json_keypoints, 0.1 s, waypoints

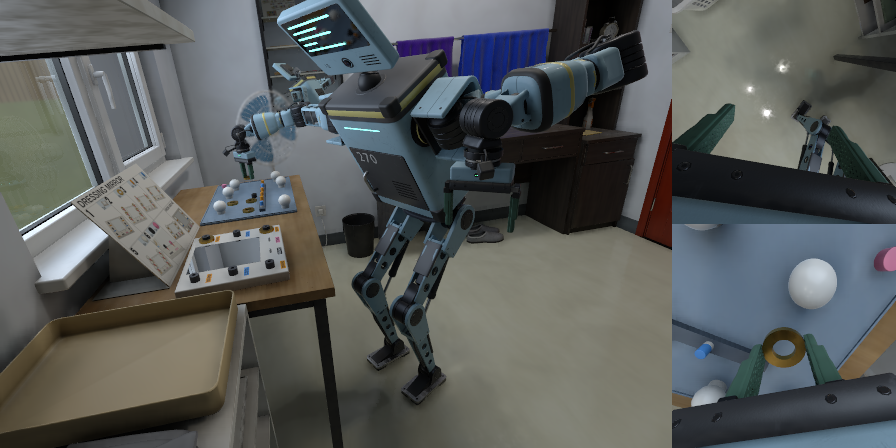R 280 -770 69, -2 -2 -100, 25 -97 1, 46. L 237 460 172, -1 1 -100, 41 -91 -1, 110. Base. Camera 840 856 474, -50 -78 -39, -82 57 -9
{"right": {"points": [282.5, -768.2, 188.7, 271.9, -738.3, 68.3, 288.8, -802.5, 69.2]}, "left": {"points": [238.3, 459.3, 291.6, 263.8, 400.8, 171.0, 210.3, 519.3, 172.2]}, "base": [0.0, 0.0, 0.000]}

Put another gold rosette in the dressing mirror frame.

{"right": {"points": [324.7, -683.4, 215.3, 311.9, -658.0, 95.2, 333.9, -711.0, 95.4]}, "left": {"points": [238.9, 459.6, 291.7, 264.3, 400.6, 171.3, 210.8, 519.2, 172.1]}, "base": [-0.1, -0.1, 0.000]}
